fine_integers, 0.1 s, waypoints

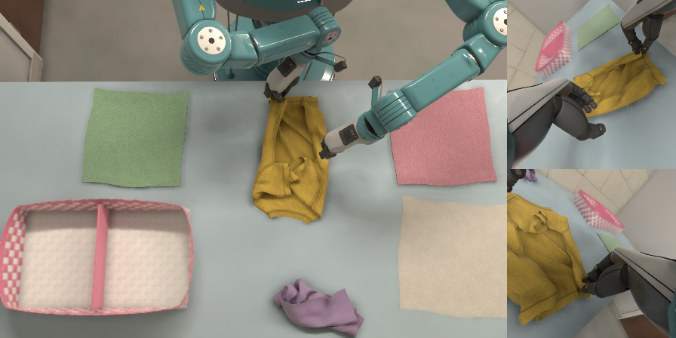R 370 -9 819, 10 -5 -99, 57 -81 9, 0, tips 14 40 125, 22 50 126, 4 48 124. L 514 135 871, -6 17 -98, -35 92 18, 35, tips 15 -22 124, 21 -71 126, 4 -72 125. Base. Camera 856 -67 2042, -23 -1 -97, -1 100 0
37043,-876,81898,29204,9303,1209,0,1404,4018,12501,2156,5000,12558,449,4771,12449,51414,13520,87138,5666,-30462,-2733,3480,1522,-2184,12411,2108,-7141,12570,438,-7186,12504,0,0,0

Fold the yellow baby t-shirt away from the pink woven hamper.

36927,15,80661,29033,8178,664,0,1902,7400,10776,1839,2686,11413,499,3896,11944,51307,13448,87207,5522,-30525,-2743,3492,1522,-2196,12411,2104,-7186,12478,435,-7178,12508,21,1,-1
